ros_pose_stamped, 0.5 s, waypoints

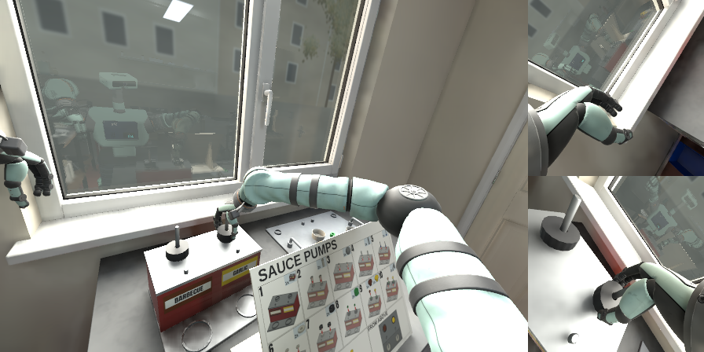R 648 -252 157, 0 0 -100, 96 29 0, 47, tips 12 9 104, 20 68 105, 6 69 105. L 719 124 296, 0 0 -100, -96 28 0, 34, tips 13 -16 105, 20 -62 105, 5 -63 105. Base. Head -32 10. Camera 189 -50 518, 78 -53 -34, -52 -85 11
right_pose: {position: {x: 0.6476, y: -0.2523, z: 0.1574}, orientation: {x: 0.597, y: 0.802, z: -0.002, w: 0.000}}
right_gripper: {position: 0.0467}
right_thumb: {thumb_x: 0.0122, thumb_y: 0.0094, thumb_z: 0.1044}
right_index: {index_x: 0.0200, index_y: 0.0682, index_z: 0.1054}
right_middle: {middle_x: 0.0056, middle_y: 0.0692, middle_z: 0.1049}
left_pose: {position: {x: 0.7186, y: 0.1243, z: 0.2962}, orientation: {x: -0.599, y: 0.801, z: -0.001, w: 0.000}}
left_gripper: {position: 0.0339}
left_thumb: {thumb_x: 0.0126, thumb_y: -0.0160, thumb_z: 0.1048}
left_index: {index_x: 0.0199, index_y: -0.0625, index_z: 0.1054}
left_middle: {middle_x: 0.0053, middle_y: -0.0625, middle_z: 0.1050}
base: {forward: 0.0000, left: 0.0000, turn_left: 0.000}
head: {pan: -0.563, tilt: 0.174}

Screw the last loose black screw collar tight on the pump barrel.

right_pose: {position: {x: 0.6476, y: -0.2526, z: 0.1565}, orientation: {x: 0.928, y: 0.372, z: 0.001, w: -0.001}}
right_gripper: {position: 0.0319}
right_thumb: {thumb_x: 0.0135, thumb_y: 0.0293, thumb_z: 0.1015}
right_index: {index_x: 0.0188, index_y: 0.0583, index_z: 0.1045}
right_middle: {middle_x: 0.0054, middle_y: 0.0589, middle_z: 0.1029}
left_pose: {position: {x: 0.7192, y: 0.1246, z: 0.2959}, orientation: {x: -0.599, y: 0.801, z: 0.000, w: 0.000}}
left_gripper: {position: 0.0342}
left_thumb: {thumb_x: 0.0127, thumb_y: -0.0157, thumb_z: 0.1048}
left_index: {index_x: 0.0198, index_y: -0.0622, index_z: 0.1056}
left_middle: {middle_x: 0.0053, middle_y: -0.0620, middle_z: 0.1054}
base: {forward: 0.0000, left: 0.0000, turn_left: -0.001}
head: {pan: -0.562, tilt: 0.175}
